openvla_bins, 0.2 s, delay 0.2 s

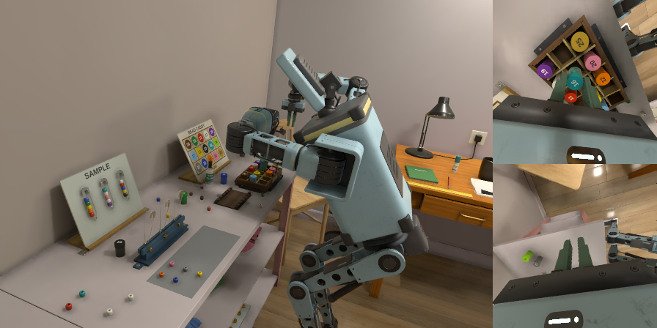R 230 -207 1862, -9 92 39, 92 22 -33, 13. L 81 -13 1635, -8 92 38, 31 38 -87, 28. Base. Camera 677, 8 -92 -38

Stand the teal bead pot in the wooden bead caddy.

128 128 128 128 128 128 30 127 134 130 128 128 128 52 128 128 128
